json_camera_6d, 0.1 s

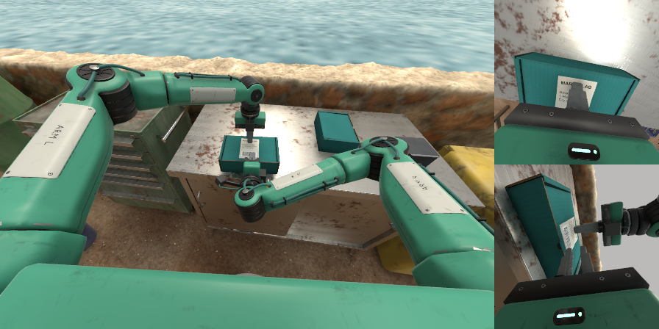R 19 -22 593, 5 -60 80, 1 -80 -60, 16. L 12 -105 690, 1 65 76, 100 3 -4, 0. Base. Head 3 49. Camera 1437, 0 -66 -75
{"right": {"position": [0.019, -0.022, 0.593], "rotation": [-0.998, -0.044, 0.035, 0.014, -0.797, -0.604], "gripper": 0.016}, "left": {"position": [0.012, -0.105, 0.690], "rotation": [0.047, -0.763, 0.645, 0.999, 0.031, -0.037], "gripper": 0.000}, "base": [0.000, 0.000, 0.000], "head": [0.051, 0.851]}

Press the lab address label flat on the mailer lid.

{"right": {"position": [0.048, -0.028, 0.580], "rotation": [-0.998, -0.045, 0.034, 0.022, -0.870, -0.493], "gripper": 0.033}, "left": {"position": [0.012, -0.099, 0.697], "rotation": [0.049, -0.756, 0.653, 0.999, 0.033, -0.037], "gripper": 0.000}, "base": [0.000, 0.000, 0.000], "head": [0.051, 0.851]}
